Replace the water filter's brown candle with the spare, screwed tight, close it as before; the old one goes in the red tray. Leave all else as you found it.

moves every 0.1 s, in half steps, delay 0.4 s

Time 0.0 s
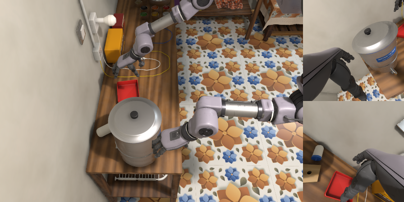C555 R456736458500600500400500502096t515488623i526605624m505606625r484606622l460602603e544643484 L509716348500600500600500498096t515512623i526395624m505394625r484394622l460398603e613660354

hold
B499500506
B497502521
B494503539
B492504551
B491504553
B492503547
B495502532
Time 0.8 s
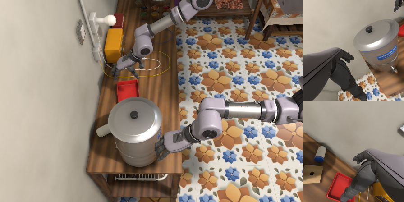C555 R456736448500600500400500496096t515488623i526605624m505606625r484606622l460602603e543643479 L515716342500600500600500504096t515512623i526395624m505394625r484394622l460398603e620660353

hold
hold
hold
hold
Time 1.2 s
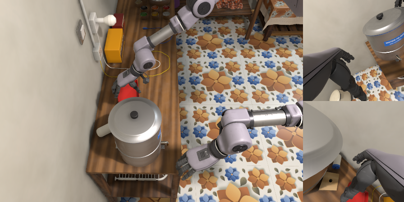C555 R460737425500600500402500483096t515488623i526605624m505606625r484606622l460602603e541643468 L533716328500600500598500517096t515512623i526395624m505394625r484394622l460398603e634660354

hold
hold
hold
Rr500498500
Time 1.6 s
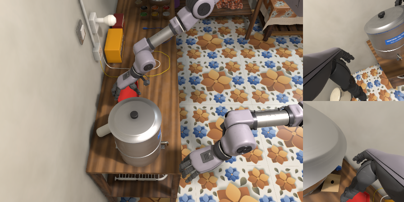C555 R460736425500600500402500483096t515488623i526605624m505606625r484606622l460602603e541643468 L533716328500600500598500518096t515512623i526395624m505394625r484394622l460398603e634660354

Rr502475500l502490504
Rr505445484l508461504
Rr504441458l512439482
Rr502461446l510448455
Rr500488463l504475457
Rr500498484
Rr500500495l500500493
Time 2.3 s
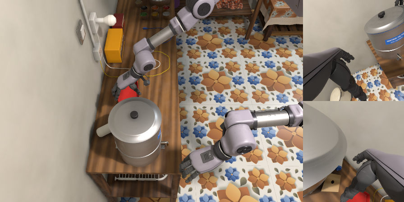C555 R460736425500600500402500483096t515488623i526605624m505606625r488565615l466576609e541643468 L533716328500600500598500518096t515512623i526395624m505394625r484394622l460398603e634660354

Rl500500495
R498500504500500502500
R491500512502502508500l500501498
R483500521503502514500
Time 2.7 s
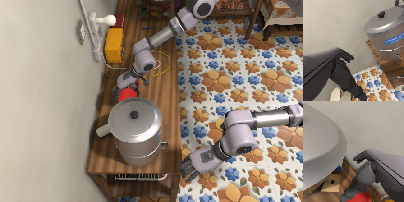C555 R460736425500600500402500483096t515488623i526605624m505606625r489540568l473537564e541643468 L533716328500600500598500518096t515512623i526395624m505394625r484394622l460398603e634660354

R477500529503502520500
R470498539503502526500
R468494544502500532500
R466488548502496538500
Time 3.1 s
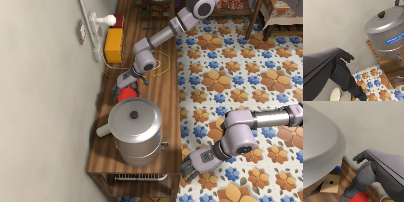C555 R458736427496600501401496483096t515488623i526605624m505606625r489540566l473537559e542644469 L533716328500600500598500518096t515512623i526395624m505394625r484394622l460398603e634660354

R470484547502492540500
R478480545500486540500
R486476541498478540500
R494472544498472538500e536528540
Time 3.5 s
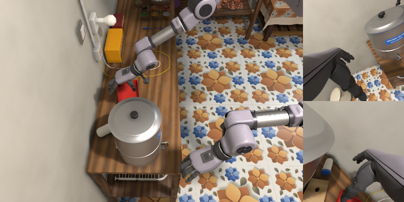C555 R451735435475597503404476483096t515488623i526605624m505606625r489540566l473538560e545648473 L533716328500600500598500518096t515512623i526395624m505394625r484394622l460398603e634660354

R502466550494464534500e540528548
R513460563493460526500e541526560
R522458573493458512500e541520568
R532460582494458500500
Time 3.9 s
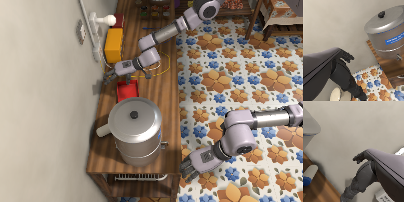C555 R445730445448585497418450472096t515488623i526605624m505606625r489540566l473538560e552654480 L533716328500600500598500518096t515512623i526395624m505394625r484394622l460398603e634660354

R540466582499462488500
R550474587507466478500
R558482587513472471500
R562484591518478465500
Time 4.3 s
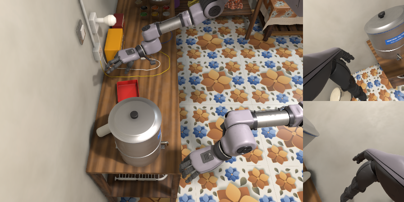C555 R448721458440576476438437453096t515488623i526605624m505606625r489540566l473538560e561658494 L533716328500600500598500518096t515512623i526395624m505394625r484394622l460398603e634660354

R560486593522488461500
R556486591526496461500
R552484587528500465500
R542482576525504471500
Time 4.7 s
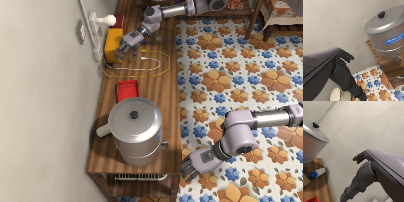C555 R461716476461587469442451435096t515488623i526605624m505606625r489540566l473538560e568659509 L533716328500600500598500518096t515512623i526395624m505394625r484394622l460398603e634660354

R535482566523508475500
R526484551519510481500
R518488537513508487500
R511490523508504492500
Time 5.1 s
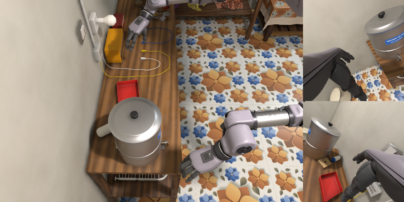C555 R474713496487598486435481426096t515488623i526605624m505606625r489540566l473538560e574657520 L533716328500600500598500518096t515512623i526395624m505394625r484394622l460398603e634660354

R506496508
hold
hold
hold
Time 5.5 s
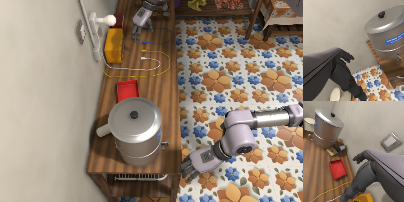C555 R480710507499600499429499430096t515488623i526605624m505606625r489540566l473538560e576655525 L533716328500600500598500518096t515512623i526395624m505394625r484394622l460398603e634660354

R500500500500502500500t500502501i500498501m500498500 L475494521500512500500t500498501i500502501m500502500r500502500l500502501
Rt500505501i499495501m500494500 L450486544500524500500t500495501i499505501m500506500r501506500l501504502
Rt500509501i499491501m500491500 L425478564500534500500t500491501i499509501m500509500r501509500l501506503
Rt500510501i499490500m500489500 L410476574500542500500i499510500m500511500r501510500l501507503
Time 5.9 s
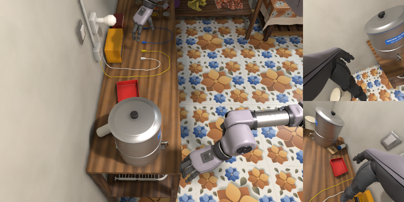C555 R480710507500600500429500429096t515488623i526605624m505606625r489540566l473538560e576655525 L533716328500600500598500518096t515512623i526395624m505394625r484394622l460398603e634660354

R498500500t500506500i499494500m500490500 L404474579500546500500t500494500i500504500m500505500r500505500l501506503
Rt500505500i500496500m500495500 L406474581502548498500t500495500i500504500m500505500r500505500l500501500
Rt500501500i500499500m500499500 L406472585502548500500t500489501i500504501l500501501
Rt500511501i500494500m500495500r500500499l500500499 L406474583502548500500t500498500i500501500m500501500r500501500l500501500
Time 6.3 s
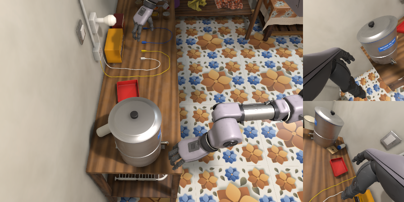C555 R480710508500600500428500430085t515497624i525596626m505597625r489540566l473538560e576655525 L518712341500600500600500493085t515504624i525404626m505403625r485403622l462404606e619664363

Rt500502500i500499500m500499500r500499500l500500499 L408480584500548500500t500496500i500501500m500501500r500501500l500501500
Rt500504500i500499500m500498500r500499500 L404482585500550502500t500503499
Rt500497499m500501500r500500501l500500501 L410492586500550500500t500502500l500502501
Rl500500501 L414496586500550500500
